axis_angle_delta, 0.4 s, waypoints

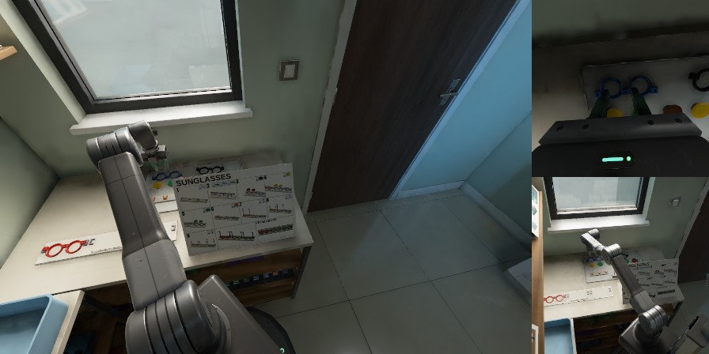R 793 -260 64, 8 -5 -100, -57 -82 0, 39. Base. Head -46 45. Camera -110 -60 777, 49 -51 -71, -72 -69 0

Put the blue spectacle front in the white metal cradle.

position: -1.1 -0.7 -4.5; rotation: 0.60 0.80 -0.07 5.7
base: 0.0 0.0 0.0
